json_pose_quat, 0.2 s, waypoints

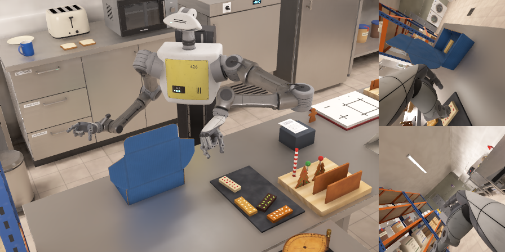R 259 -575 764, 99 14 3, 12 -93 34, 74, tips 9 -10 133, 17 112 134, 7 48 80, -11 44 71. L 591 216 949, 32 30 -90, -70 71 -1, 29, tips 13 -19 134, 16 -82 136, 7 -47 80, -11 -44 71. Base. Camera 1983 459 1897, -84 -21 -50, -22 98 -4
{"right": {"position": [0.259, -0.575, 0.764], "rotation": [0.074, 0.676, 0.168, 0.714], "gripper": 0.074, "thumb": [0.009, -0.010, 0.133], "index": [0.017, 0.112, 0.134], "middle": [0.007, 0.048, 0.080], "ring": [-0.011, 0.044, 0.071]}, "left": {"position": [0.591, 0.216, 0.949], "rotation": [0.209, -0.372, 0.901, 0.081], "gripper": 0.029, "thumb": [0.013, -0.019, 0.134], "index": [0.016, -0.082, 0.136], "middle": [0.007, -0.047, 0.080], "ring": [-0.011, -0.044, 0.071]}, "base": [0.000, 0.000, 0.000]}

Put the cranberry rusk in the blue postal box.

{"right": {"rotation": [0.074, 0.675, 0.168, 0.714], "middle": [0.007, 0.047, 0.080], "ring": [-0.010, 0.043, 0.072]}, "left": {"position": [0.628, 0.251, 0.935], "rotation": [0.239, -0.394, 0.883, 0.095], "thumb": [0.014, -0.019, 0.134]}}
